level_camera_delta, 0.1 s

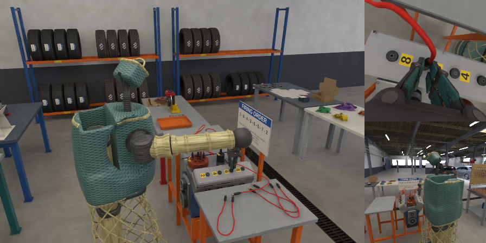R 367 1039 1733, -1 100 4, -97 0 -26, 15. Base. Camera 1128, 0 37 93, 100 1 0

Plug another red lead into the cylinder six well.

R499505503500500500486 B500500500
